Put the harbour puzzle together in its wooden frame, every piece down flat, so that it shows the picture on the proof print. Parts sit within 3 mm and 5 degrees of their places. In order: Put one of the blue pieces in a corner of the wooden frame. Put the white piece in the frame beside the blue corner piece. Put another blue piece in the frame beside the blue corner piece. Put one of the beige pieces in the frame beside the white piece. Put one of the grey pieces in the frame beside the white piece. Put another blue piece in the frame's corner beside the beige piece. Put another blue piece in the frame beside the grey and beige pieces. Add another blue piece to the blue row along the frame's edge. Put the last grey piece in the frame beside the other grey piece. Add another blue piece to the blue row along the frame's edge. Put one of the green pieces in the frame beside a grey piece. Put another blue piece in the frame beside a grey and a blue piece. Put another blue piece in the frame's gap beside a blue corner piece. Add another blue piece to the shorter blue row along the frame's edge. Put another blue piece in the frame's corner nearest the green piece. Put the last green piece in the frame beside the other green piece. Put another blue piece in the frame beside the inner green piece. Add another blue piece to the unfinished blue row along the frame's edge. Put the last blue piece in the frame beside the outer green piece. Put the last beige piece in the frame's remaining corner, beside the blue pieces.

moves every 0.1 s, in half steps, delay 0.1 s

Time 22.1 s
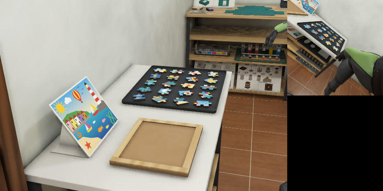C524 R655619638500600501403500523096t515488623i521606624m504606625r487607622e748590622

hold
Rm500498500
Ri498500500m500481499r500489501
Ri496500500m500456485r500458494
Ri495500500m502445462r502436467
Rm502458456r503449447
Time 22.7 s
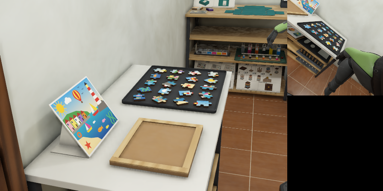C524 R655619638500600501403500523081t515488623i517606624m504562610r488563614e748590622

Ri498500500m502482468r502477457
Rr501496479
Rm500499494r500499493
Rt500501500i500499500m500500496r500500495
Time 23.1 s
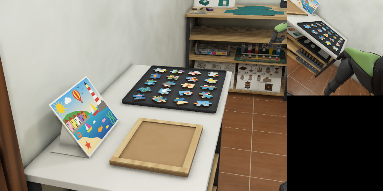C524 R655619639500600501403500523072t515488623i516605624m506544577r490539570e748590622

R486500507500502500500t500509501i500491501r500501496
R464502520499506497500t500513501i500488501
R462496525503504499500t500514499i499485495
R476484522507498505500t500512493i500486489
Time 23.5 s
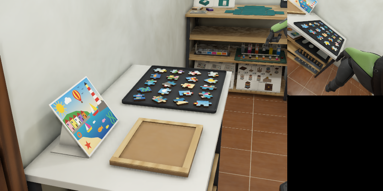C524 R650619641501600501403501525056t515498624i516594625m506544575r490540566e744592624

R493482512506496507500t500512486i500492492
R500490504503498503500t500505493i500496492
R502498501t500503494i500497494
Rt500504496i500498499
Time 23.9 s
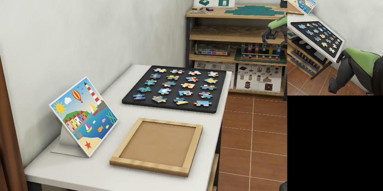C524 R649616644498600504403497524037t515511614i515581612m506544575r490540566e741592628

Rt500508494i500496501m500500498r500500498
Rt500502499i500498499m500500499r500500499
Rt500502501i501495497m500500498r500500498 B500500501
Rt500504501i501494497m500500497r500500497 B500500507
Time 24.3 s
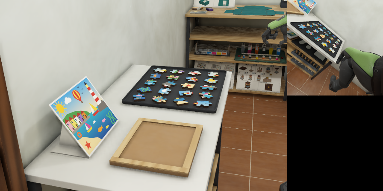C524 R648616644498600504403497524030t515516610i515578612m506544573r490540565e742592628

Rt500498499i500503499m500500501r500500501 B500500519
Ri499505500 B500500533
R498500499 B500500544
B500500554
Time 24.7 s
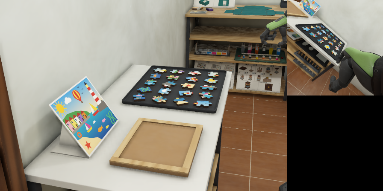C524 R643616637498600504401497515033t515514610i515580610m506544574r490540566e737592629

R499500497 B500500562
B500500569
B500500573
B500500575
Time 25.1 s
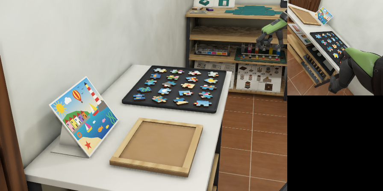C524 R633616618497600504400497494034t516514609i515580610m506544574r490540566e727592630

B500500575
B500500572
B500500568
B500500561
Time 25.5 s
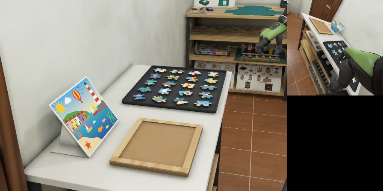C524 R628616599497600503403498475034t516514609i515580610m506544574r490540566e719592629

B500500552
B500500542
B500500531
B500500518
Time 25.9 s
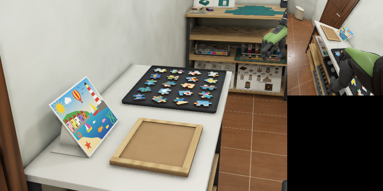C524 R626616584496600502409498460034t516514609i515580610m506544574r490540566e710592627

R501500503 B501500507
B508500503
B519500505
B531500510
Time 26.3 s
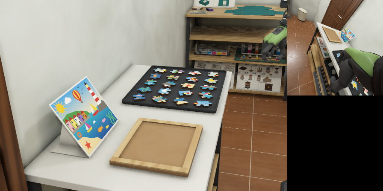C524 R625616582496600502409497458034t516514609i515580610m506544574r490540566e708592627

B541501515
B550501518
B557501519
B562501521
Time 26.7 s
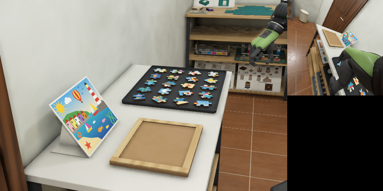C524 R604616565496600502412497453034t516514609i515580610m506544574r490540566e684592615

B563501523
B563501523
B562501522
B557501520
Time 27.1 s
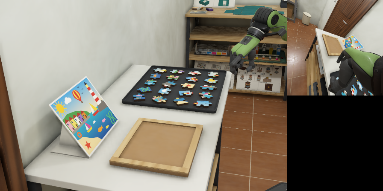C524 R580617544496600502415498447034t516514609i515580610m506544574r490540566e657592600

B550501518
B541501515
B531501511
B519500506
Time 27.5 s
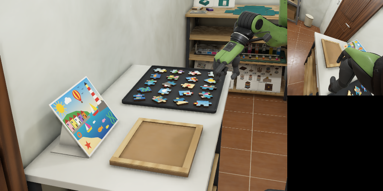C524 R565617529496600502418498443034t516514609i515580610m506544574r490540566e640592588

B507500501
hold
hold
hold
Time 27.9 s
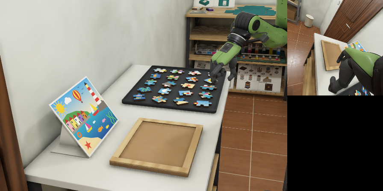C524 R565616528496600502418497443034t516514609i515580610m506544574r490540566e638592587

hold
hold
hold
hold
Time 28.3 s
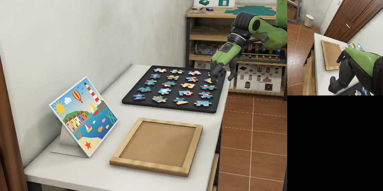C524 R564616528496600502418497443034t516514609i515580610m506544574r490540566e638592587

R494514521502506501500
R482530544502512501500
R474542565504518502500
R468550580504520500500
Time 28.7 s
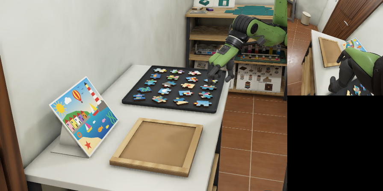C524 R562621534495600503414498448034t516514609i515580610m506544574r490540566e637591593

R466552590504522502500
R465552596502522501500
R464550598502522501500
R463548602500522500500
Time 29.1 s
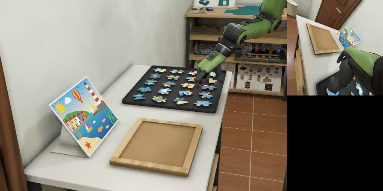C524 R554634557497600506406499465034t516514609i515580610m506544574r490540566e626578620

R463544602498522499500
R462542603498522499500
R464538604496524498500
R467534603496524498500
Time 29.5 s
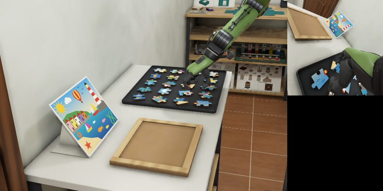C524 R547644580499600504402500481034t516514609i515580610m506544574r490540566e616565633

R470528596496522498500
R473524588496520498500
R479516572496516498500
R485510552496512500500
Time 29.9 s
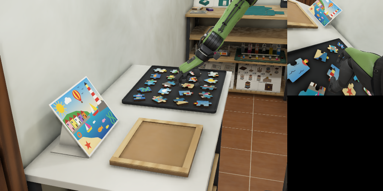C524 R542649598501600502400501495034t516514609i515580610m506544574r490540566e611557638

R491504527
R495500507500502500500
R500500500
hold
R498504499
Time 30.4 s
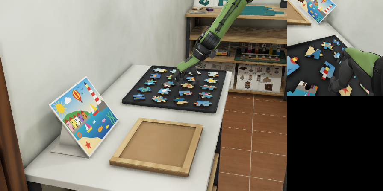C524 R541649603501600500400501499034t516514609i515580610m506544574r490540566e609554640

R496520498
R494536498501502503500
R495536496
R497526497
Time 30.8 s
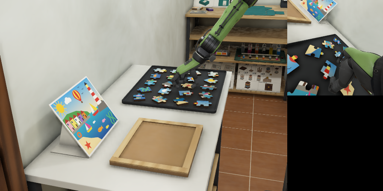C524 R540654603500600500400500500034t516514609i515580610m506544574r490540566e611559637

R500516500
R500508500
R500504500
hold
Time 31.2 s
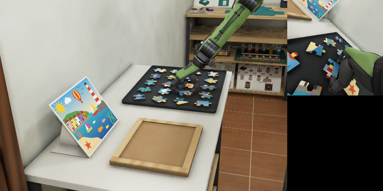C524 R540658602500600500400500500034t516514609i515580610m506544574r490540566e613564634

hold
Rt501504497i501496497
Ri501495497
Rt501504498
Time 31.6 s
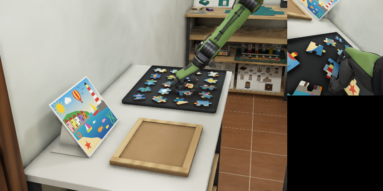C524 R540658602500600500400500500031t516516608i516578609m506544574r490540566e613564634

Rt500505499i500499499
Rt500503499i501497499
Rt500505499i501496499m500500497r500500498
R500500500i501495499r500500497
Rt500505499i500494499m500500497
Rt500506499m500500497r500500497
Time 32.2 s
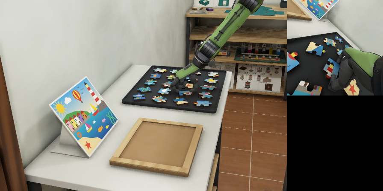C524 R539658602500600500400500500028t516518607i516577607m506544572r490540564e613564634

Ri501493499m500500497r500500497
Rt500507498i501492498m500500497
Rt500508498m500500497r500501497
R500494500
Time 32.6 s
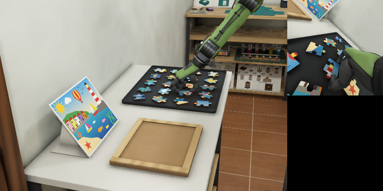C524 R539658602500600500400500500027t516518607i516577608m506544568r490540560e613564634

R501488498i501491498m500500497r500501497
R501480498
R497472497500502500500m501500497r500501498
R482470491501512503500
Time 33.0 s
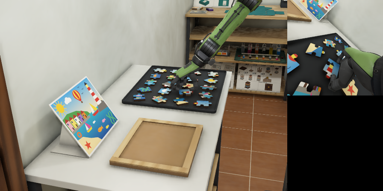C524 R539655602500600500400500500027t516518607i516577608m506544565r490542557e612562635

R467472485501524503500
R454468479500536504500
R451468478498542506500
R460476482498536504500
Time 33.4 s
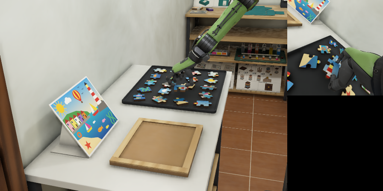C524 R533649599498600501401497517027t516518607i516577608m507544563r490542556e608562634

R474484489499524502500
R486492497499512502500
hold
R500498500
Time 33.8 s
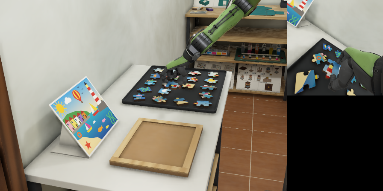C524 R527645597495600500407496536027t516518607i516577608m507544563r490542556e606567629

hold
B500500501
B500500508
B500500522
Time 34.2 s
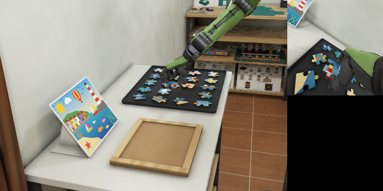C524 R527645597495600500407495536027t516518607i516577608m507544563r490542556e605567629

R499500497 B500500539
B500500552
B500500561
R499500497 B500500567
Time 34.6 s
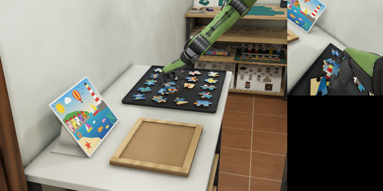C524 R521645579495600500403495524027t516518607i516577608m507544563r490542556e593567620

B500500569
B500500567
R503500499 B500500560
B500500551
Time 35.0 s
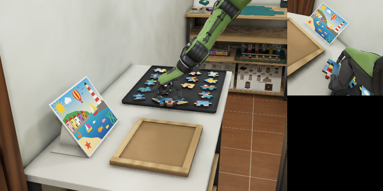C524 R517645548495600499400495503027t516518607i516577608m507544563r490542556e579567604

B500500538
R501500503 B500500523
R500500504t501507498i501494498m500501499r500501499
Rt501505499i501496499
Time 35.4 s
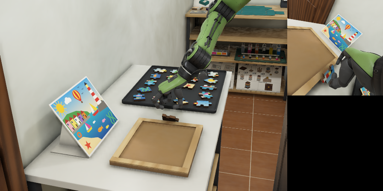C524 R517645534496600499400496493016t516525605i517568606m507544563r490542556e575567597

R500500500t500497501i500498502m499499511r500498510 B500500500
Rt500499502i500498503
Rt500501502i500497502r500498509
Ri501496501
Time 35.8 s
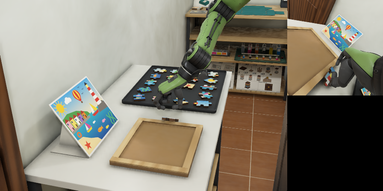C524 R517645534496600498400496493014t517526606i518565608m506543573r490540565e575567597

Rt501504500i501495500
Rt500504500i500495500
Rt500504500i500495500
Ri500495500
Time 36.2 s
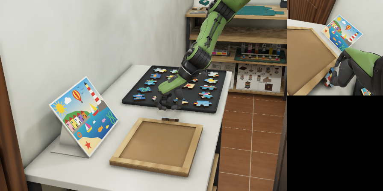C524 R517645534496600498400496493006t517531607i518560608m506543574r490540566e575567597

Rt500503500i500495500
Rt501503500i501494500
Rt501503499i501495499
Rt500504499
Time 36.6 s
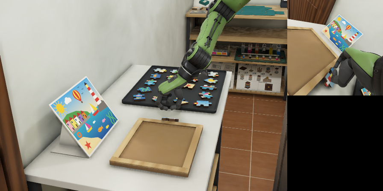C524 R517645534496600498400496493000t517534607i519555609m506543574r490540566e575567597

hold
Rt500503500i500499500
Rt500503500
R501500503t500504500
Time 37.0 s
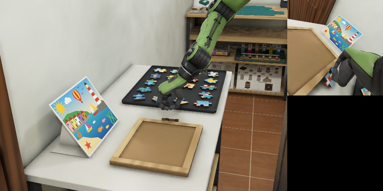C524 R517645534496600498400496493000t518538606i519552608m506543574r490540566e575567597

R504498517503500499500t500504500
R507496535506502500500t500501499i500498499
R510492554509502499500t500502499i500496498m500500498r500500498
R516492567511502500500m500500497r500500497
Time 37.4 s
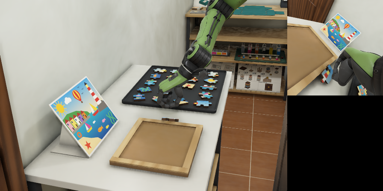C524 R518644541496600502400496494000t517540606i519552608m506543573r490540566e573562601

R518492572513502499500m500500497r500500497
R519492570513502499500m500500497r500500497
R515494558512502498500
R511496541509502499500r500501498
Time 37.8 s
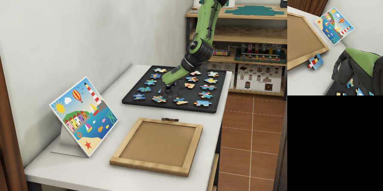C524 R522643555497599511400497495000t517540607i519551608m506543570r490540562e570552607

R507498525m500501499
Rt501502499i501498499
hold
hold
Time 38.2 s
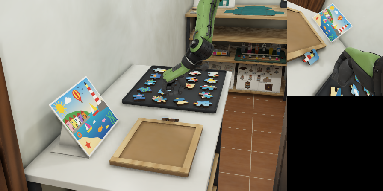C524 R523642559497599514400498495000t517540607i519551608m506544568r490541561e568547608

R501500498502500501500t500501498
R500500496500500500500i500499499
R501492477493500501500t499496501i499505500m500499501r500500501
R500484452487498501500t498486504i498518503m500499504r500499503
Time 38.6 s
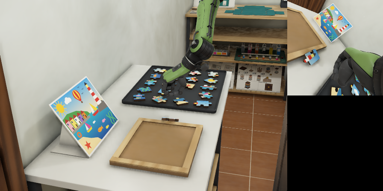C524 R523642557497599512400497495000t517539606i520552608m506544569r490541561e568548608

R498476430480498502500t496475504i497524503m500500505r500499505
R500470416473498502500t498479503i496524502m500500505
R502466406471496501500i497514500
R501462401471496501500t501495499m500500501
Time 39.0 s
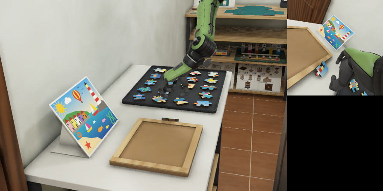C524 R523635539496600494400495494031t515515610i516579611m506543574r490540566e567551605

R501458403469498502500
R501454403467498502500
R501456412470498501500
R502460421472498499500
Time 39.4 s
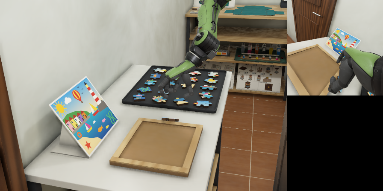C524 R523627519495596473400493494034t515513609i515580611m506543574r490540566e567555602

R502466436477498499500
R500472452483500500500
R500484474489500500500
R499494491
